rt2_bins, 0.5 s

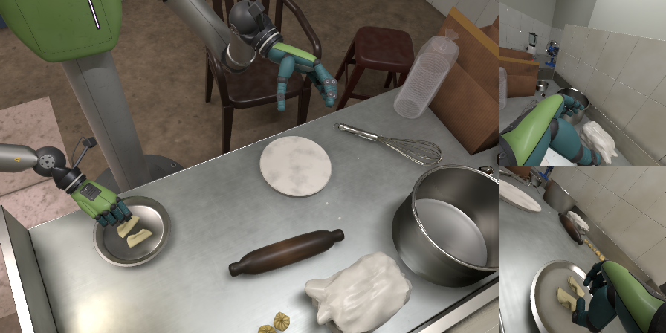R 510 -29 56, 25 18 -95, 75 59 30, 13, tips 17 27 106, 17 67 107, 6 43 74, -10 41 64, -21 39 58. L 578 416 398, 84 -21 -51, -31 -94 -12, 86, tips 15 4 125, 21 -97 126, 4 -98 125, -12 -98 122, -28 -98 105. Camera 1025 75 978, -49 25 -83, 38 92 5

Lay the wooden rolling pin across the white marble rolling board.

0 102 103 201 133 122 102 220 128 128 128 128 128 128 128 128 128 128 127 130 127 128 129 166 110 77 157 168 81 26 128 128 128 128 128 128 128 128 128 128 128 128 128 128 128
